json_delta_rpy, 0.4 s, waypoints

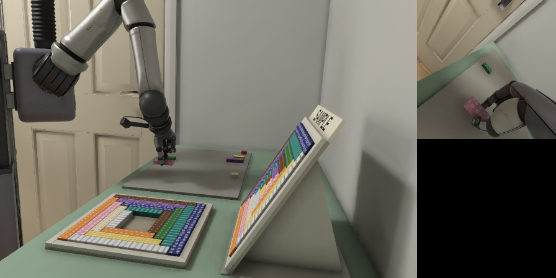R 342 -269 50, 3 -2 -100, 65 76 1, 7, tips 13 25 105, 13 53 106, 6 37 56, -8 34 51. Base. Camera 18 -1165 302, 46 87 -19, 89 -46 3

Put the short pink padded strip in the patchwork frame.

{"arm": {"position": {"x": -57.1, "y": -108.1, "z": -0.3}, "rotation": {"roll": 1.1, "pitch": 1.6, "yaw": 0.0}, "grip": 0.00, "thumb": {"thumb_x": 0.3, "thumb_y": 9.2, "thumb_z": -2.6}, "index": {"index_x": 1.1, "index_y": -8.7, "index_z": -2.9}, "middle": {"middle_x": 0.0, "middle_y": 0.0, "middle_z": -2.8}, "ring": {"ring_x": 0.0, "ring_y": 0.0, "ring_z": -2.2}}, "base": {"forward": 0.2, "left": -0.3, "turn_left": 0.1}}
